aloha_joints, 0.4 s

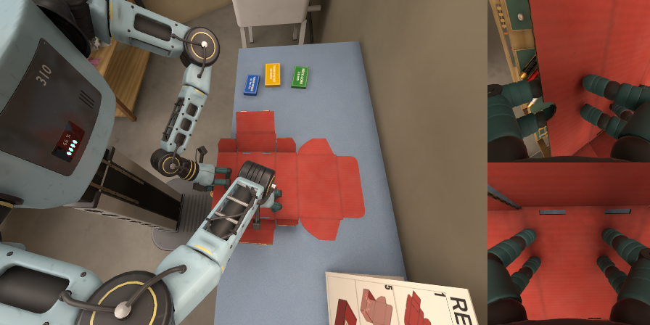R joints 85 18 -119 84 89 -60 -112, 453 -63 15, -2 0 -100, -100 -1 2, 70, tips 19 -43 130, 19 43 129, -19 43 130, -19 -43 129. L joints 59 13 -118 110 15 -87 -62, 339 3 -13, 58 0 -82, 82 0 58, 15, tips 18 20 109, 19 -11 110, -19 -11 110, -19 20 109. Torso joints 790. Base. Camera 495 -213 682, -13 38 -91, 99 6 -12
[1.034, 0.229, -2.062, 1.921, 0.263, -1.524, -1.086, 0.14, 0.018, 0.020, 0.109, 0.019, -0.011, 0.110, -0.019, -0.011, 0.110, -0.019, 0.020, 0.109, 1.480, 0.306, -2.073, 1.469, 1.549, -1.044, -1.960, 0.62, 0.019, -0.043, 0.130, 0.019, 0.043, 0.129, -0.019, 0.043, 0.130, -0.019, -0.043, 0.129, 0.790, 0.000, 0.000, 0.000]

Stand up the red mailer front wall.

[1.036, 0.231, -2.060, 1.919, 0.268, -1.520, -1.090, 0.00, 0.018, 0.006, 0.099, 0.019, 0.006, 0.093, -0.019, 0.006, 0.093, -0.019, 0.000, 0.095, 1.459, 0.293, -2.071, 1.429, 1.570, -1.049, -1.996, 0.65, 0.019, -0.046, 0.130, 0.019, 0.043, 0.129, -0.019, 0.044, 0.130, -0.019, -0.047, 0.129, 0.790, 0.000, 0.000, 0.000]
